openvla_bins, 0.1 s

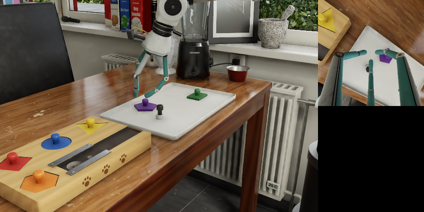R -59 -43 1073, -32 82 47, 49 -28 82, 30, tips 0 -22 199, 18 11 199, -19 11 199. Base. Camera 430, 0 -94 -35

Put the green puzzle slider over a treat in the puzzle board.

141 123 141 131 123 124 44 128 128 128 128 128 128 128 128 128 128 128 128
